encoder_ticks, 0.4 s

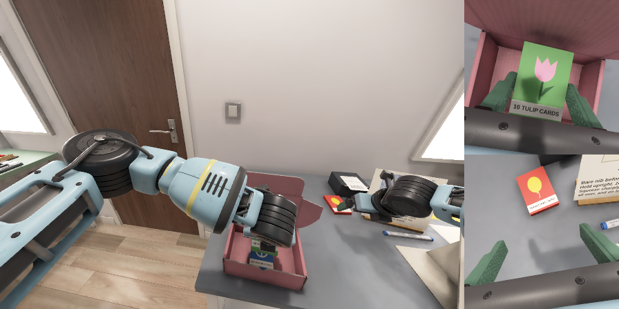R joints 134 48 -122 91 72 -47 55, 666 -329 106, 56 -2 -83, -2 -100 1, 104. L joints 129 10 -107 106 68 -76 102, 504 -16 114, 48 0 -88, 0 -100 0, 69. Torso joints 395. Base. Camera 208 18 527, 86 18 -47, 20 -98 0
3572,2593,658,3083,2865,1515,2673,104,3520,2159,833,3256,2820,1178,3204,69,395,0,0,2048

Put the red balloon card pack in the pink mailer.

3511,2524,671,2938,2919,1560,2599,105,3517,2160,831,3256,2818,1179,3205,66,397,0,0,2048
